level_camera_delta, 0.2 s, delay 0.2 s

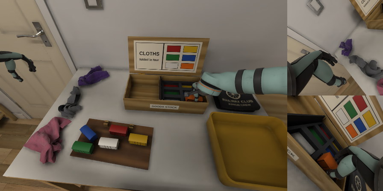R 241 485 437, 10 99 -1, 8 1 100, 27, tips 13 19 104, 17 59 105, 3 59 106. L -465 321 422, 0 100 0, -16 0 -99, 50, tips 13 -8 105, 18 -70 106, 4 -70 105. Base. Head 5 38. Camera 563, -1 73 68, 100 1 0

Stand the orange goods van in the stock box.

R498502500499500496485t501510498i501493499m500496499 L500500500t500499500i500500500m500500500 B500500500
